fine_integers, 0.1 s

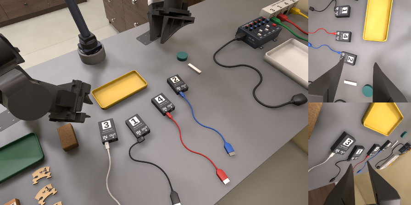R 294 -177 116, 24 63 -74, -58 70 41, 32. L 238 127 149, 31 -43 -85, -89 17 -41, 63. Camera 617 -242 535, -43 40 -81, 69 73 0
29417,-17672,11554,-7009,24848,8016,3163,23791,12739,14912,18145,-23929,8644,6300

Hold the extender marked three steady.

31503,-18098,11779,-4417,26292,9660,3163,25008,9638,13968,15742,-26923,7808,6300
